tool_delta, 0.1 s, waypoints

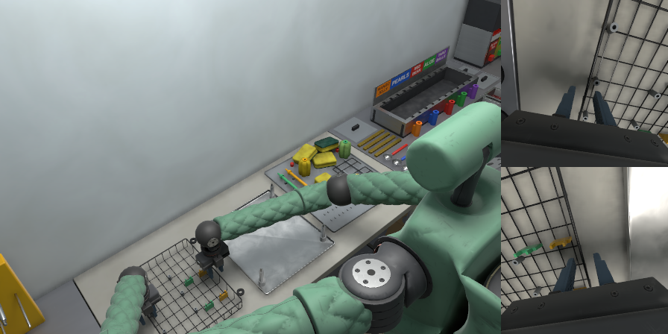R -209 1330 962, 0 100 0, 78 0 62, 34. L -425 1330 790, 0 100 0, 78 0 62, 34. Base. Camera 2171, -4 66 75, 100 6 0

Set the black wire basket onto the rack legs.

R500500500499500500466 L500500500500500501466 B500500500
